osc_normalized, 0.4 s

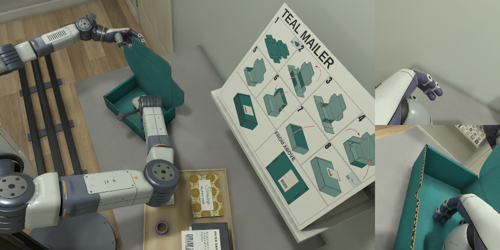R 545 20 17, 1 0 -100, 30 95 0, 53, tips 15 13 124, 24 81 125, 6 81 125, -10 40 66, -21 39 59. L 696 227 140, 6 -94 -34, -100 -6 -1, 49, tips 15 -15 124, 23 -78 125, 6 -79 125, -10 -41 66, -21 -39 60. Base. Camera 170 -659 1096, 37 41 -83, 74 -67 0

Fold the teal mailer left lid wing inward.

[0.000, 0.000, 0.000, 0.000, 0.000, 0.000, 0.22, 0.000, 0.000, 0.000, 0.000, 0.000, 0.000, 0.000, 0.000, 0.000, 0.000, 0.000, 0.000, 0.000, 0.000, 0.000, -0.127, -0.011, 0.008, 0.000, 0.000, 0.000, -0.03, 0.000, 0.000, 0.000, 0.000, 0.000, 0.000, 0.000, 0.000, 0.000, 0.000, 0.000, 0.000, 0.000, 0.000, 0.000, 0.000, 0.000, 0.000]
